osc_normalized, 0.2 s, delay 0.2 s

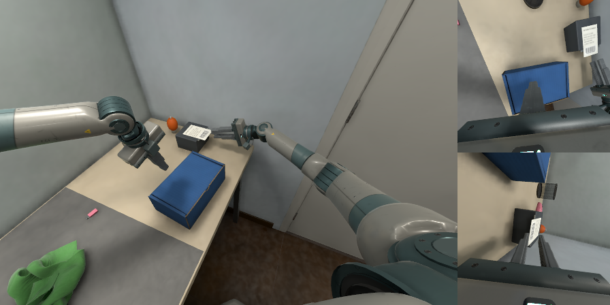R 840 -202 112, 63 72 -31, 20 24 95, 26. L 610 48 207, 19 -19 -96, 64 -72 27, 0. Base. Camera 135 -28 698, 67 -23 -71, -33 -94 0

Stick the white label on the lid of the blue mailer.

[0.045, 0.063, -0.075, 0.004, 0.006, -0.012, 0.59, 0.000, 0.000, 0.000, 0.000, 0.000, 0.000, 1.00, 0.000, 0.000, 0.000]
